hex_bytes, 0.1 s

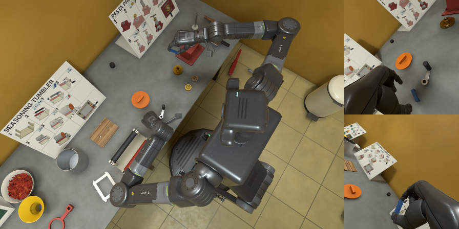R 5 988 626, -46 89 1, -89 -46 0, 19, tips 20 24 124, 15 70 125, 6 45 63, -10 43 56, -22 42 51. L -97 1141 301, 0 100 -1, 60 -1 -80, 34, tips 15 -13 125, 15 -80 126, 6 -44 75, -10 -40 66, -21 -39 59. Base. Camera 1225, -1 96 29, 100 1 0

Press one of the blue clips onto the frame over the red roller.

8078047FD800800800F787FD8147F38067EC7F3800800800800800800800800800800800800800800800A5A800800800800800800800800800800800800800800800800800800
